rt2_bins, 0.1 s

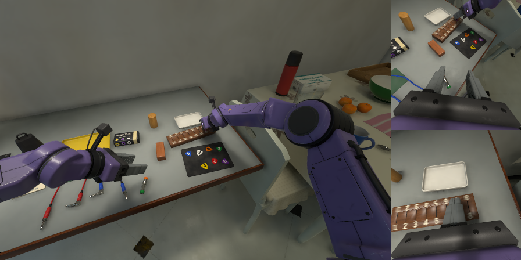R 758 -170 51, 66 17 -73, 26 -97 0, 0. L 485 108 161, 44 -57 -70, -76 -64 4, 50. Camera 133 -14 590, 74 -13 -66, -17 -98 0

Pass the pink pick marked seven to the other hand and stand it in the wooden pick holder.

0 128 128 128 128 128 128 190 128 128 128 128 128 128 119
